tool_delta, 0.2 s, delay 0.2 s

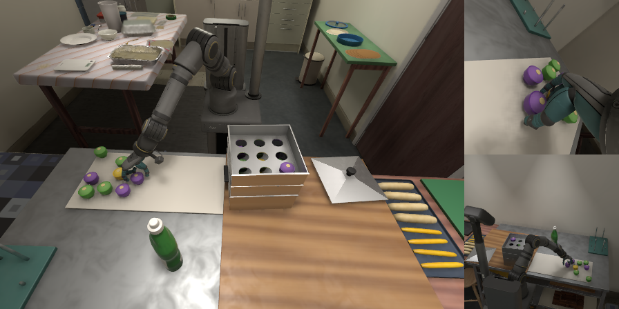R -323 638 473, 0 100 0, -93 0 -36, 38, tips 13 5 104, 13 73 105, 5 37 62. Base. Camera 1554, 3 73 68, 100 -4 0

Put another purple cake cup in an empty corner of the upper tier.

R500500501500500500493t500505500i500495500m500500499 B500500500
